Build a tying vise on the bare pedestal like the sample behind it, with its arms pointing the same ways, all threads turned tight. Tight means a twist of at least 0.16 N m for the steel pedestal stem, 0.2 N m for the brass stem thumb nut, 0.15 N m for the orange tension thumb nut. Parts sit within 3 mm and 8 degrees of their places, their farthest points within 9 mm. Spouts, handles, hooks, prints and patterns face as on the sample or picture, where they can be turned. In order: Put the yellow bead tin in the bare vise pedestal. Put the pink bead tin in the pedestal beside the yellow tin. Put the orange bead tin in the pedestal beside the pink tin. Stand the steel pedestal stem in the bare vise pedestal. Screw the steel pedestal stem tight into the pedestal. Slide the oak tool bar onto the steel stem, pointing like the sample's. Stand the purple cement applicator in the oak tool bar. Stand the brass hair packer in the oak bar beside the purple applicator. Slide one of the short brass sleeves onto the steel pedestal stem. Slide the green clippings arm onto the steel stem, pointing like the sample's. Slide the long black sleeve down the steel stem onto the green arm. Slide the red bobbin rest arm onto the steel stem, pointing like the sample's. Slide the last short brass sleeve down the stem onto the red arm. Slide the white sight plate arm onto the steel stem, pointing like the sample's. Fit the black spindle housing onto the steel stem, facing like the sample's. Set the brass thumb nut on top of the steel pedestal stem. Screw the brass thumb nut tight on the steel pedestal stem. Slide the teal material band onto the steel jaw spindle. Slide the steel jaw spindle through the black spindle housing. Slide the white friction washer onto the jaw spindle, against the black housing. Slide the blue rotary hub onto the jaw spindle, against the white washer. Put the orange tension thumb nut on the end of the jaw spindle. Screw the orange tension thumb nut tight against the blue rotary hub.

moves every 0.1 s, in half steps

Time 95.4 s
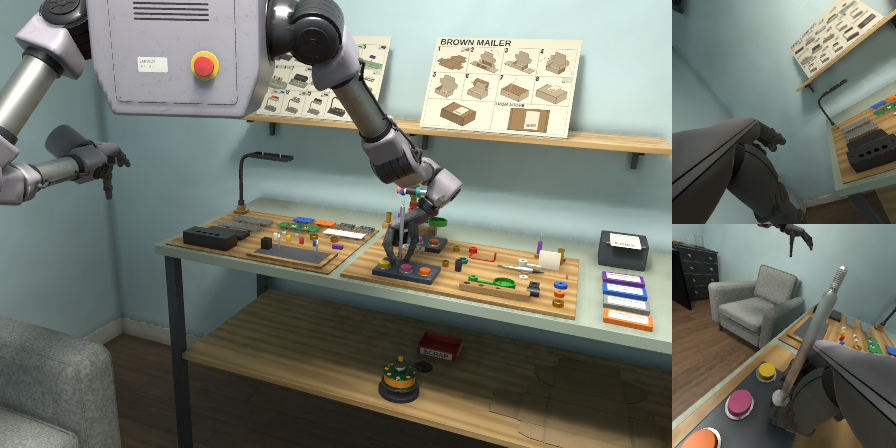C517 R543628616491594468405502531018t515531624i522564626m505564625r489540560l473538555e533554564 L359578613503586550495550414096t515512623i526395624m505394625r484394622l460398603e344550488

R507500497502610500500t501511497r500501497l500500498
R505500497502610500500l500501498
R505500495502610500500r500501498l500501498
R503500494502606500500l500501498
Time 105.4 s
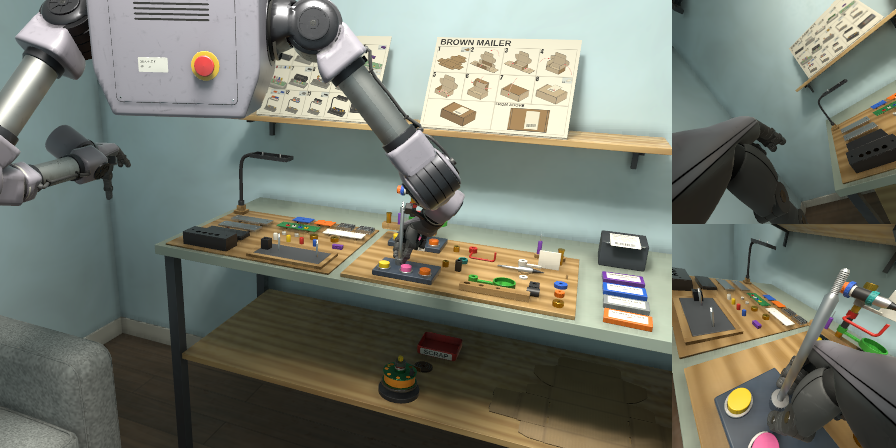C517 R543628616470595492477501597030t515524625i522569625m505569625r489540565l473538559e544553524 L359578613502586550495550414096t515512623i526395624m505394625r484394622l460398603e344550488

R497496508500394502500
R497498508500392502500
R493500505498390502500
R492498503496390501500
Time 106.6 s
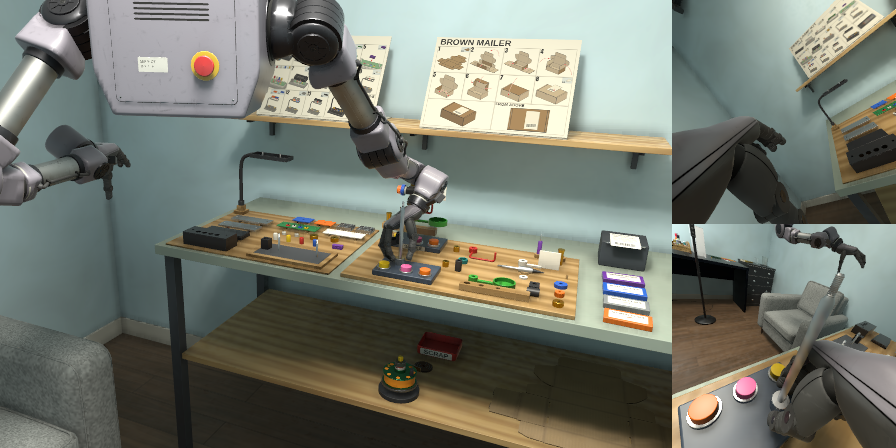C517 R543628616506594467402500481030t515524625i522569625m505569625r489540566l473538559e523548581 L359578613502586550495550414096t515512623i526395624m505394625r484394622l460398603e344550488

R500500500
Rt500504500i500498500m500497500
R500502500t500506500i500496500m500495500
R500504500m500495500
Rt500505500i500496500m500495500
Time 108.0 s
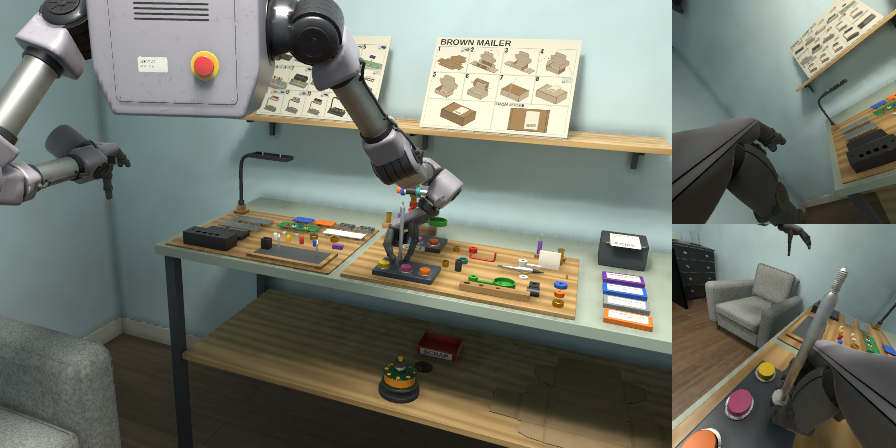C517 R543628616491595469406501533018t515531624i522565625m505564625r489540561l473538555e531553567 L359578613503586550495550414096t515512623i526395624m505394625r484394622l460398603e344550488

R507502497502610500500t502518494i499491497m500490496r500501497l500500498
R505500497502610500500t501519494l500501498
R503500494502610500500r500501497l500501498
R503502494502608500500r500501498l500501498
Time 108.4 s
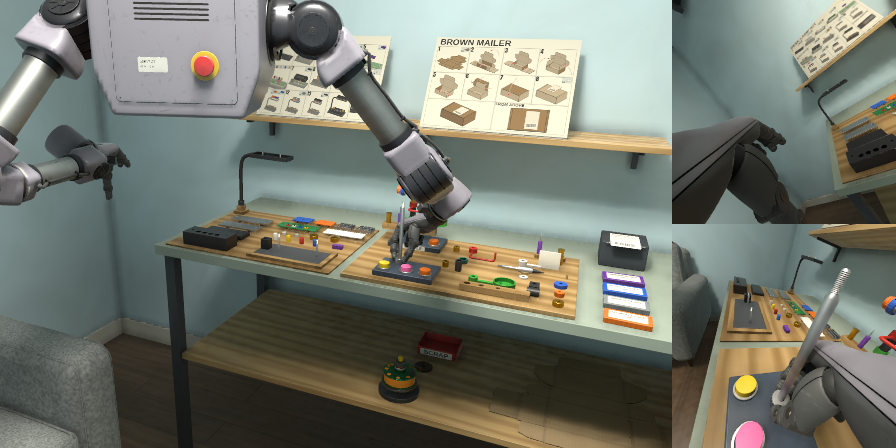C517 R543628616472595484456502590017t515531624i522564625m505564625r488542557l473539553e543554535 L359578613503586550495550414096t515512623i526395624m505394625r484394622l460398603e344550488

R501502496502602500500
R501502496502598500500
R501502496502592500500r500501499l500501499
R498500498504592499500
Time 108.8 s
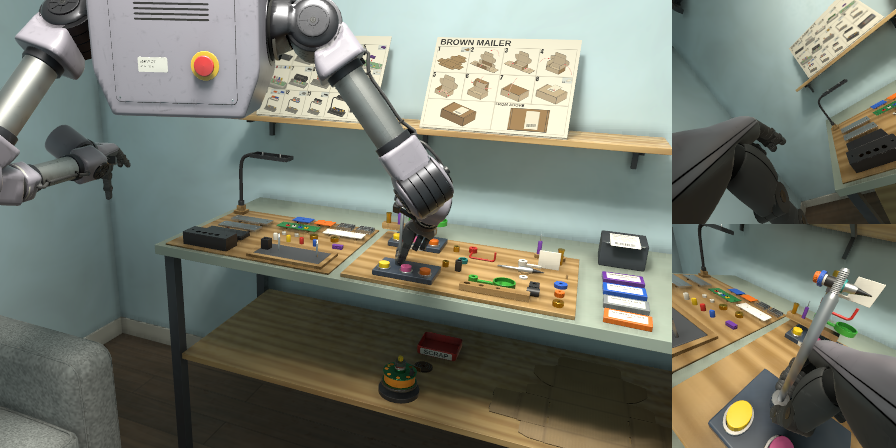C517 R543628615468595506523502597017t515531624i522564625m505563625r488543556l472540551e539555515 L359578613502586550495550414096t515512623i526395624m505394625r484394622l460398603e344550488

R498500498504590499500
R498500500502590498500
R496500499500594498500
R496500499500600498500
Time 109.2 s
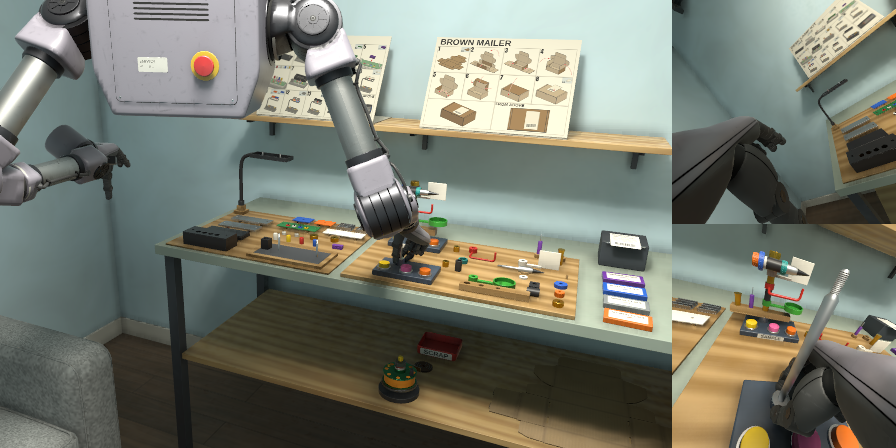C517 R543628615479595524577501563017t514531624i522564625m505563625r488543555l472540551e521564509 L359578613502586550495550414096t515512623i526395624m505394625r484394622l460398603e344550488

R496500501500606498500
R496500501500610498500t503520493
R496500501501608496500
R497500504501590496500
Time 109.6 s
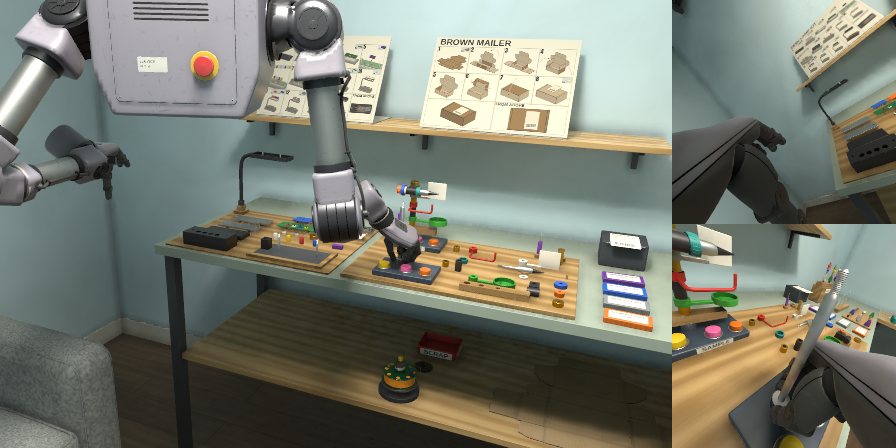C517 R543628616502595533600500493017t514531624i522564625m505563625r488543555l472540551e501572520 L359578613502586550495550414096t515512623i526395624m505394625r484394622l460398603e344550488

R497500504500566498500
R500498502498536498500
hold
Rt506520493
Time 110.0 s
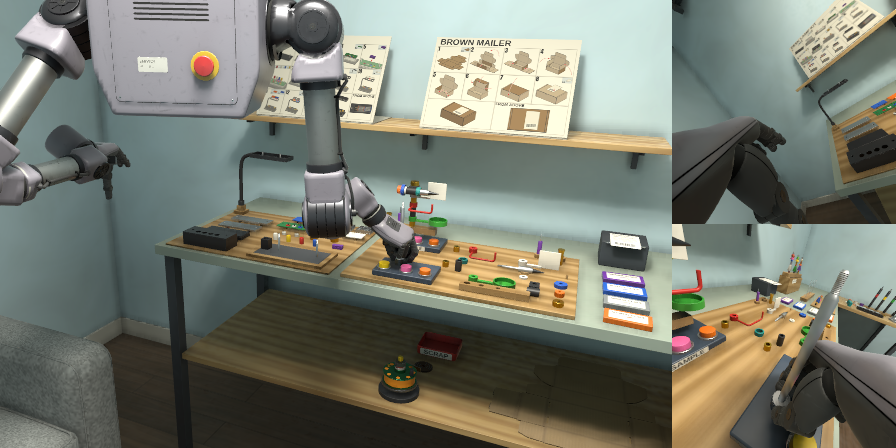C517 R543628616510595531596499472017t513531624i522563625m505564625r488543555l472540551e495573529 L359578613502586550495550414096t515512623i526395624m505394625r484394622l460398603e344550488

R502500500500500500500
hold
Rt504514496i500495499m500493498
R502498502t501504499i500498499m500498499
R504498503500494500500t500499500i500501500m500501500
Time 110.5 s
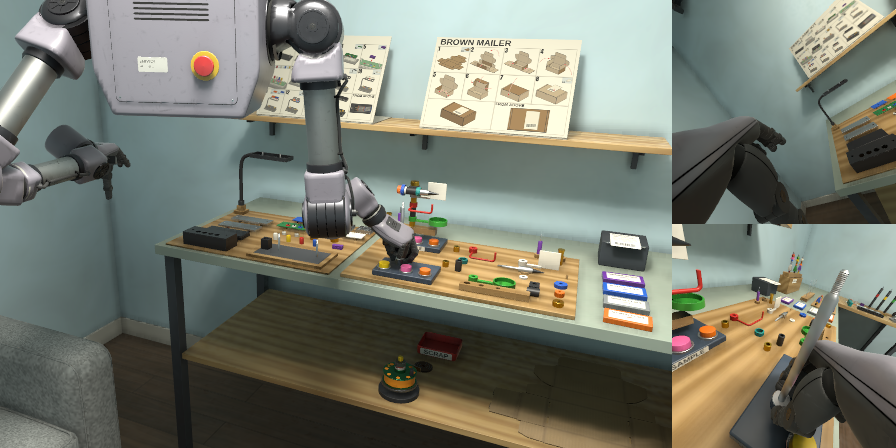C517 R543628616509595531596500472018t513531624i522564625m505564626r488543555l472540551e495573529 L359578613502586550495550414096t515512623i526395624m505394625r484394622l460398603e344550488

R504498501500468500500
R504498501500440500500i500501500m500501500
R507500497500414502500t501500500i500502500m500501500
R506500499502398502500t500497500i500504500m500503500
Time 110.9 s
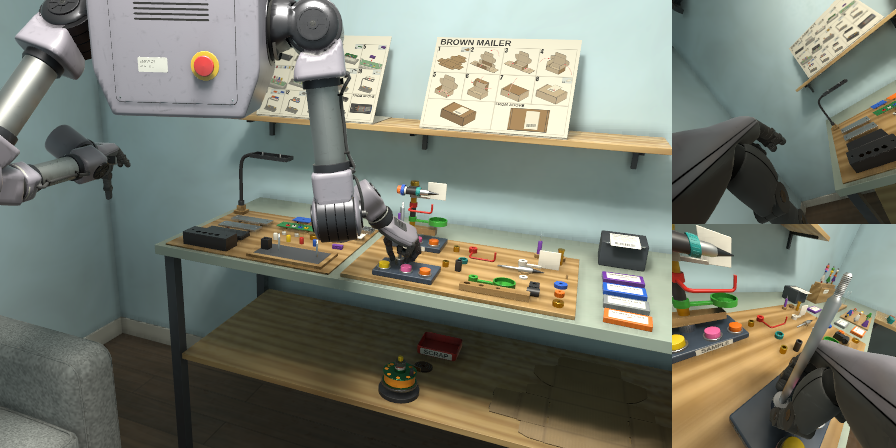C517 R543628616497595532600500509022t514528624i522565625m505566626r488543555l472540551e502572519 L359578613502586550495550414096t515512623i526395624m505394625r484394622l460398603e344550488

R506498499502390500500t499496500m500504500
R506498501502392500500i500501500m500503500
R504498503504398503500t500498500r500499502l500499502
R506498503504408503500t501499500i500500501r500498506l500499504
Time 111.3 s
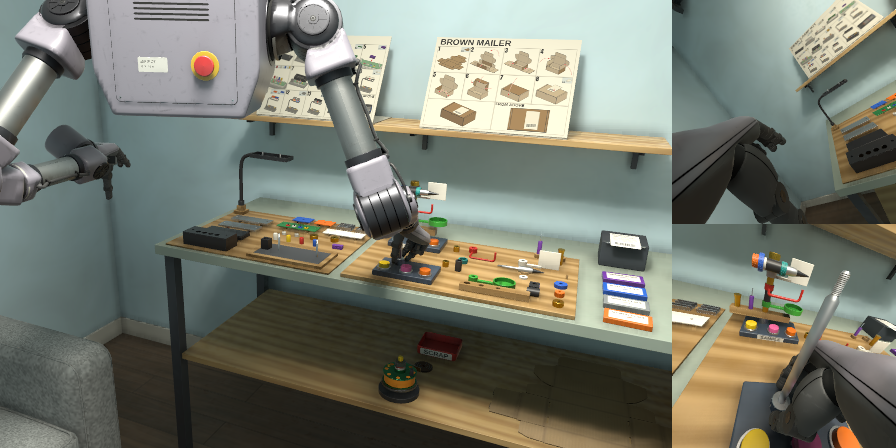C517 R543628616475594521566500575029t513525624i522568625m505569626r488543556l472540552e523563509 L359578613503586550495550414096t515512623i526395624m505394625r484394622l460398603e344550488

R504498503502412502500i500501501r500497507l500499504
R503498505502414500500t501500500r500498506l500499505
R503498505502414500500i500501500r500499505l500499504
R501500504500410500500r500500503l500499503
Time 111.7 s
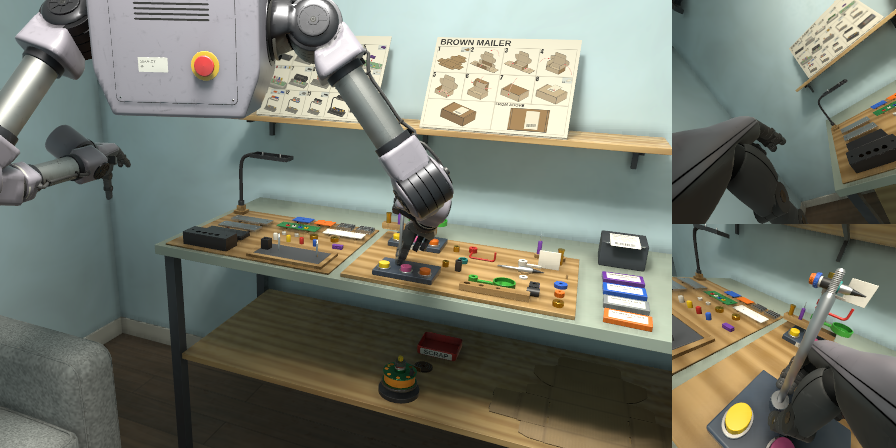C517 R543629616467594504510499599030t514524624i522569626m505569626r489540564l473538558e540554515 L359578613502586550495550414096t515512623i526395624m505394625r484394622l460398603e344550488

R499498506502406502500
R499496508502400502500l500500501
R497496506502394502500
R495496505502406502500
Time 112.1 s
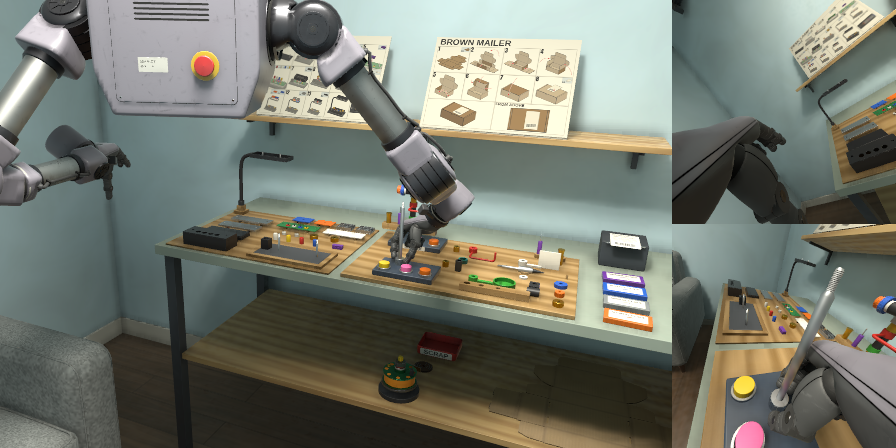C517 R544628616472595483443498582030t515524624i522569626m505569626r489540565l473538559e543554537 L359578613502586550495550414096t515512623i526395624m505394625r484394622l460398603e344550488

R493496503502424502500
R496498501500450502500
hold
R498498500498494500500
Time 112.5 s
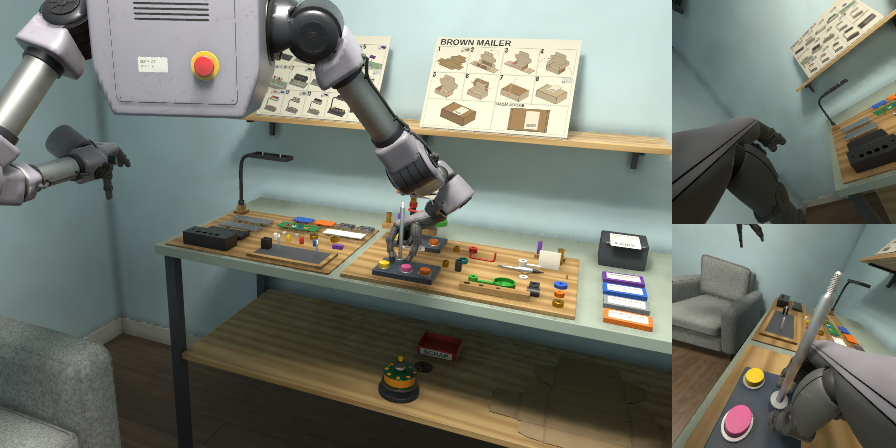C517 R543628616479594475417496556030t515524624i522569626m505569626r489540565l473538559e538554553 L359578613502586550495550414096t515512623i526395624m505394625r484394622l460398603e344550488

hold
R498500500t500501500i500498500m500499500
R500502500t500505500i500495500m500495500
R500504500i499494500
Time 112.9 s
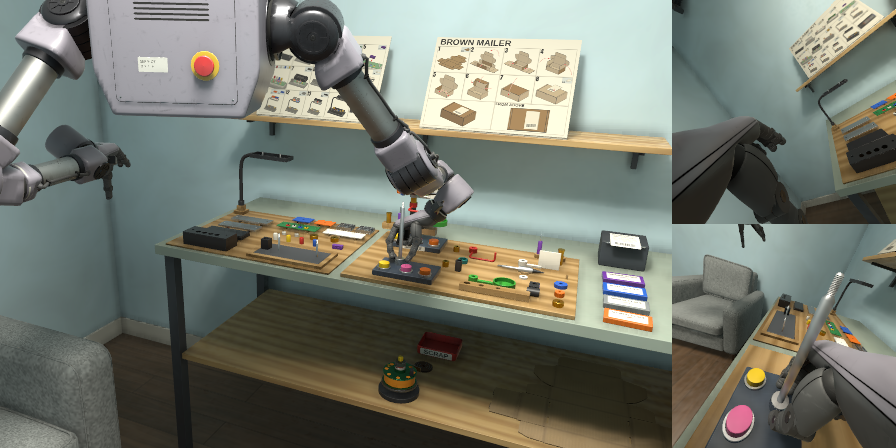C517 R543628616480594474417497555027t515526624i522567626m505568626r489540565l473538559e538554553 L359578613502586550495550414096t515512623i526395624m505394625r484394622l460398603e344550488

Rt500505500i499494500m500494500
Rt500504500i500498500m500494500
Rt501509498i500494498m500496498
Rt503523492i499488496m500491495r500501498l500500498
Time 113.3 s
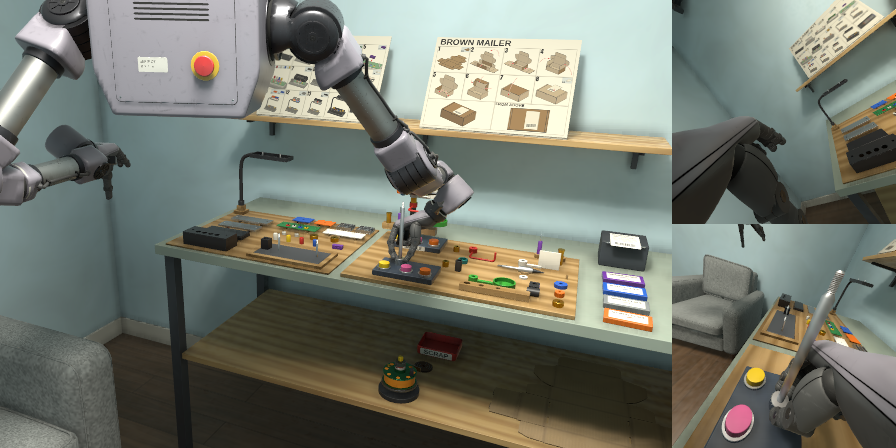C517 R543628616480594474417497555018t515530625i522563626m505563625r489540565l473538559e538554553 L359578613502586550495550414096t515512623i526395624m505394625r484394622l460398603e344550488

Rt504530488i499484494m500487493r500500497
Rt504529488i499484494r500500497l500500497
Rt504530488i499482494m500485494r500500497
Rr500500497l500500498
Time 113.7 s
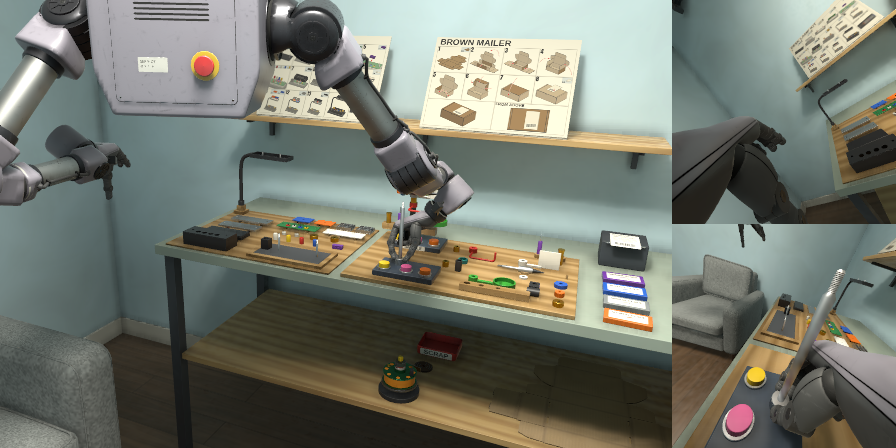C517 R543628616479594474417497555016t515531624i522563626m505562625r489540561l473538556e538554553 L359578613502586550495550414096t515512623i526395624m505394625r484394622l460398603e344550488

R500500500500518500500t504529488m500486494r500500497l500500498
R502502498500544500500t503528488i499484494m500487494r500501497l500500498
R503502496500562498500
R503502496500570498500t506529488i499484494r500501498l500501498
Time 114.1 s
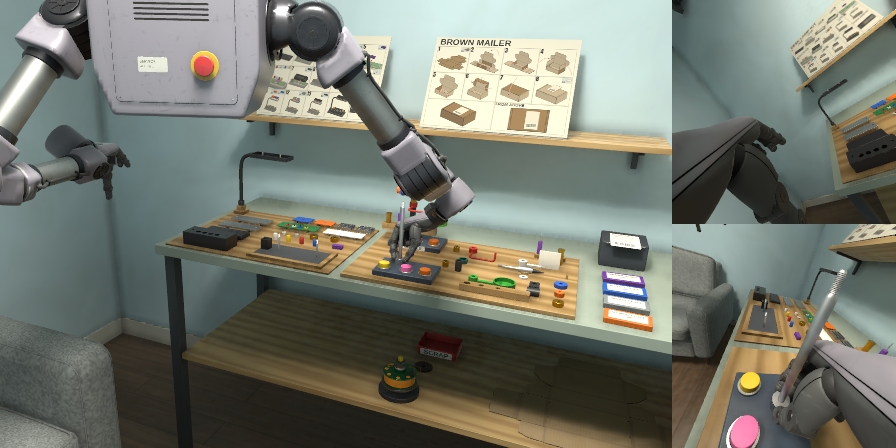C517 R543628616473595481438498578016t511531624i522562625m505563625r488541558l473538554e542554542 L359578613502586550495550414096t515512623i526395624m505394625r484394622l460398603e344550488

R503502496502572500500t508531487i499483494m500485493r500501498l500501498
R503502496502576500500
R502502498502572500500
R502502498500564500500t512530488r500501499l500501499
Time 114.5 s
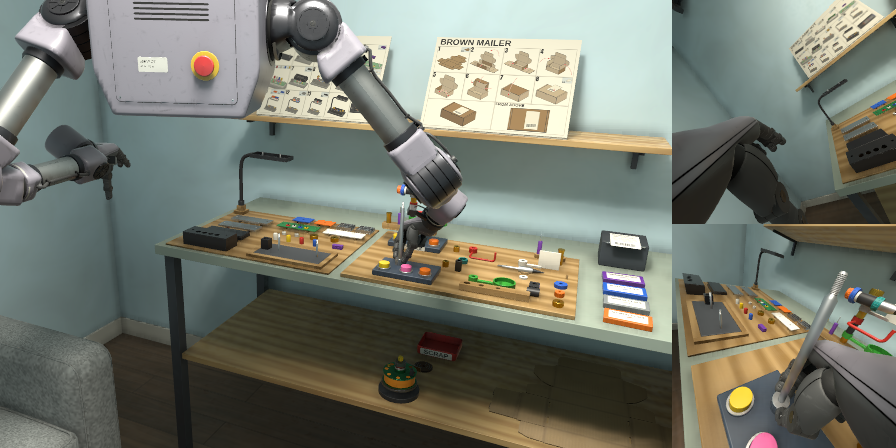C517 R543628616468595497483497598015t508532623i522562626m505562625r488542556l473539552e544553523 L359578613503586550495550414096t515512623i526395624m505394625r484394622l460398603e344550488

R500502498502544500500
R500502500502522500500t514529489m500486494l500501499
Rt515528489i499485494l500501499
hold
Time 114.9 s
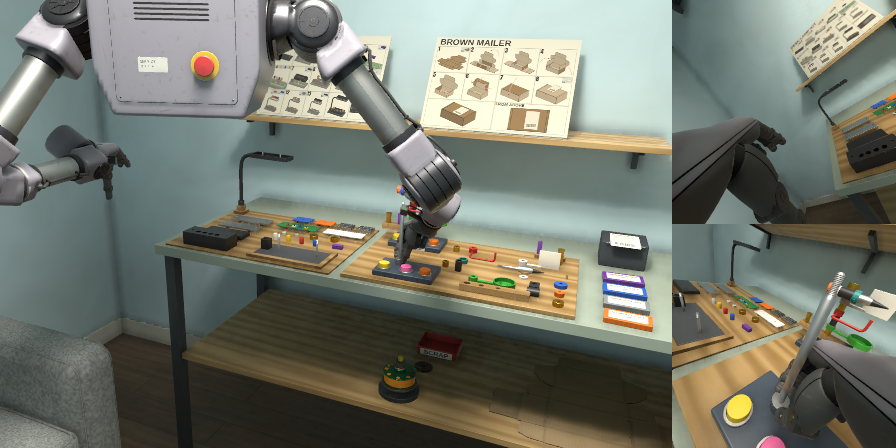C517 R543628616467594502497497600015t508531623i522561625m505562625r488543556l472540551e543553518 L359578613502586550495550414096t515512623i526395624m505394625r484394622l460398603e344550488

Rt516526490i499487495m500488494
R500504500500516498500
R500504498498534498500
R498502498500544500500t513528489i499486495
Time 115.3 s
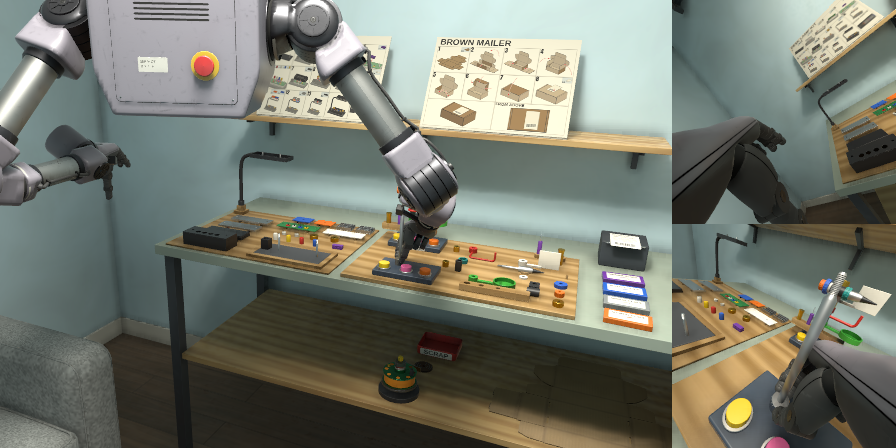C517 R543628616468595506510497599016t512531624i522562625m505562625r488543556l472540551e541554515 L359578613502586550495550414096t515512623i526395624m505394625r484394622l460398603e344550488

R498502498500544500500t513530488i499484494m500487494
R496502499500532500500
Rt513530487
R498504502500506500500
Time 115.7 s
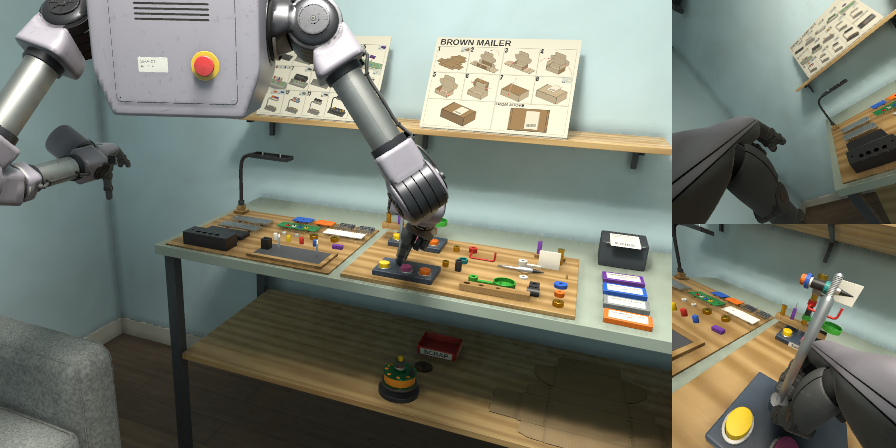C517 R543628615470595512527497596015t514531624i522561625m505561625r488543556l472540551e536556511 L359578613502586550495550414096t515512623i526395624m505394625r484394622l460398603e344550488

Rt511531487
Rt510528489i499486495m500488495
Rt505513496i499493498m500494498
Rt499500500i500501500m500500499
Rt500499500m500501500
Ri500501500m500501500
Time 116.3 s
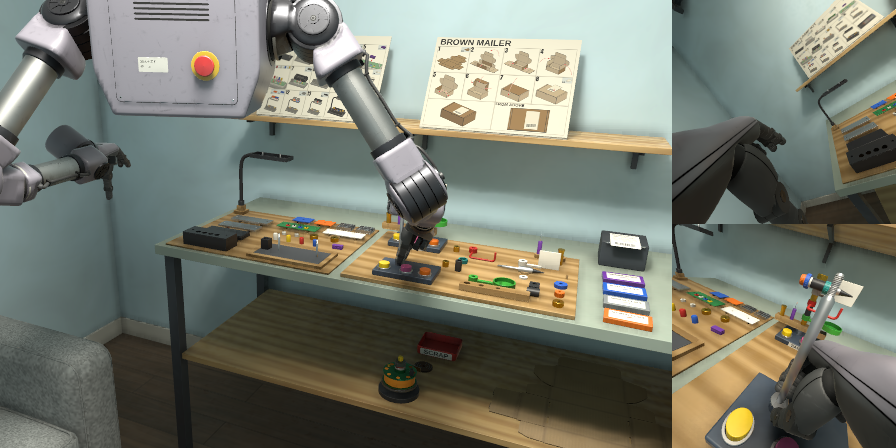C517 R543628616470595512528496596019t513528624i522563625m505562625r488543556l472540551e536557511 L359578613502586550495550414096t515512623i526395624m505394625r484394622l460398603e344550488

Rt501500500i500501500m500501500
Rt501499500i500502500m500502500
Rt501496500i501506500m500506500r500499502l500499501
Rt502494500i501508500m500509501r500499505l500499504
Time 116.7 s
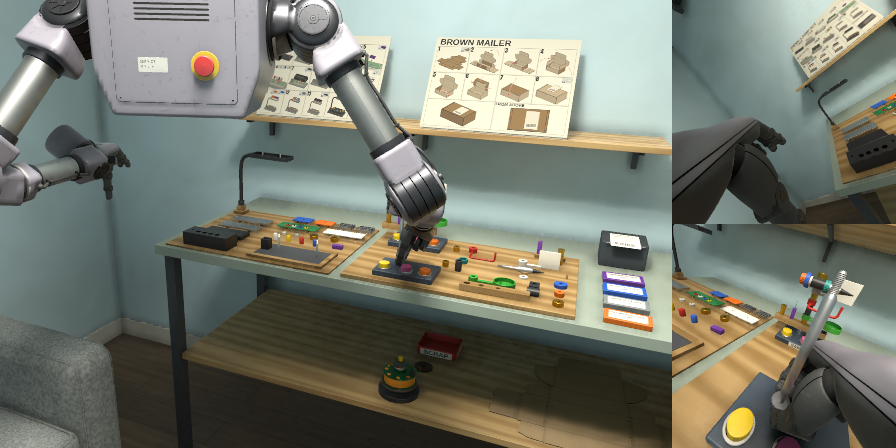C517 R543628616470595512528497596024t514526624i522566625m505565625r488543556l472540551e535557511 L359578613502586550495550414096t515512623i526395624m505394625r484394622l460398603e344550488

Rt501496500i500505500m500506500r500499505l500499504
Rm500502500r500499505l500499505
Rt500501500r500499505l500499504
Rr500499504l500499504
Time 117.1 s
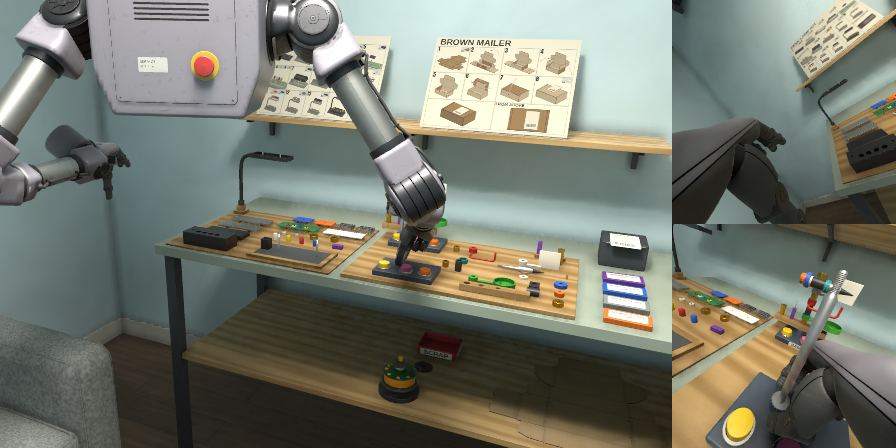C517 R543628616470595512528497596033t515523624i523571625m505571625r489541563l473539557e535557511 L359578613502586550495550414096t515512623i526395624m505394625r484394622l460398603e344550488

Rr500499503l500499503
hold
hold
R508492497t500498500i500502500m500502500
R521482493
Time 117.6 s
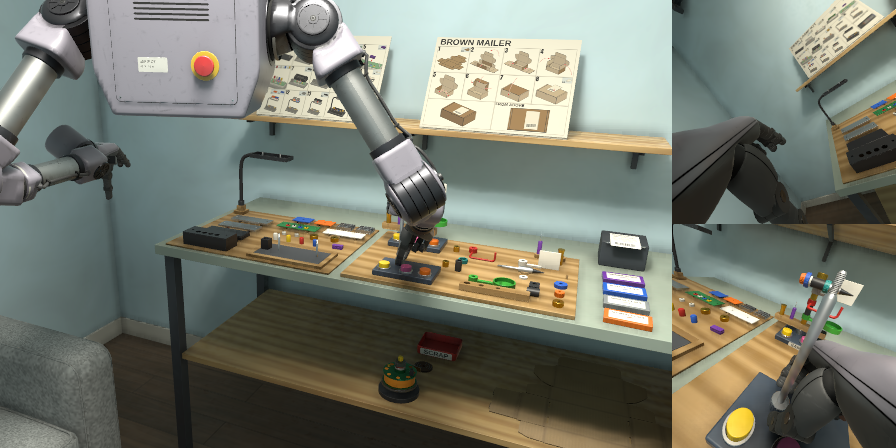C517 R544628616470595512529497596033t515523624i523571625m505571625r489540566l473538560e536556511 L359578613502586550495550414096t515512623i526395624m505394625r484394622l460398603e344550488

R542476488
R556474490500498500500
R555464512498492500500
R547452541496486497500
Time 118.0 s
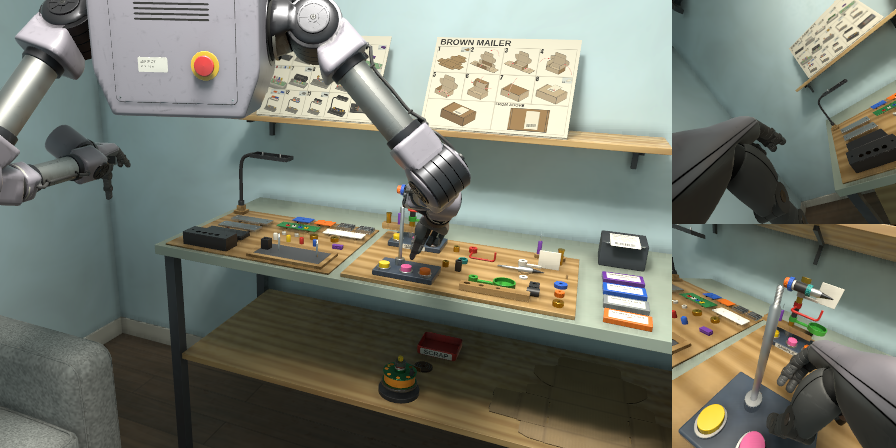C517 R553622615470595511526497596036t515522624i523573625m505573625r489540566l473538560e546548511 L359578613503586550495550414096t515512623i526395624m505394625r484394622l460398603e344550488

R533452553496484497500
R522462544498486498500
R511480524500490500500
R505492509500496500500
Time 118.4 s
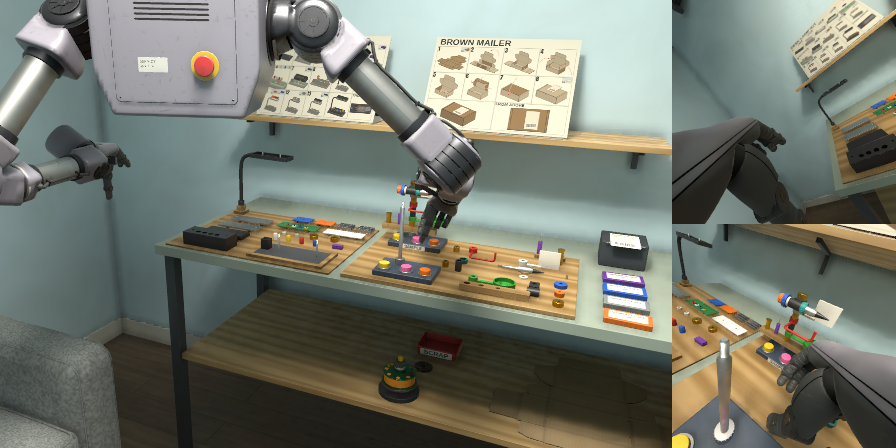C517 R558614623470595507517498599036t515522624i523573625m505573625r489540566l473538560e552545520 L359578613502586550495550414096t515512623i526395624m505394625r484394622l460398603e344550488

R500500500
hold
hold
hold
B500500496
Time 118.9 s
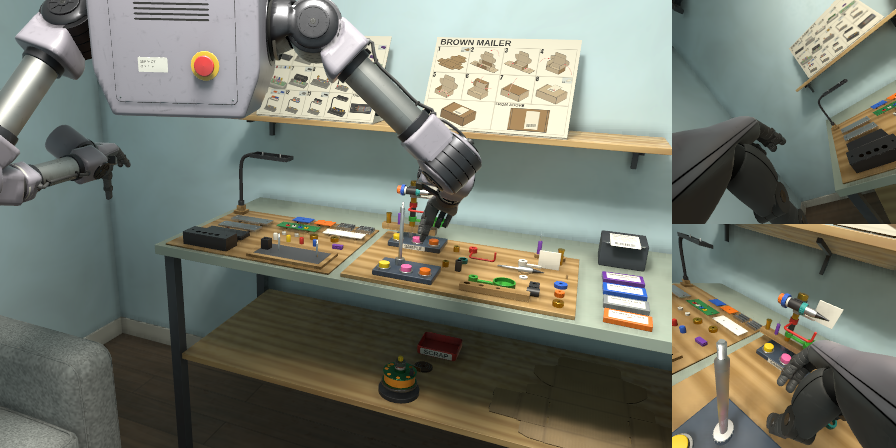C517 R559614623470595507517498599036t515522624i523573625m505573625r489540566l473538560e552545520 L359578613502586550495550414096t515512623i526395624m505394625r484394622l460398603e344550488

B501500484
B501500466
B501499450
B500499439
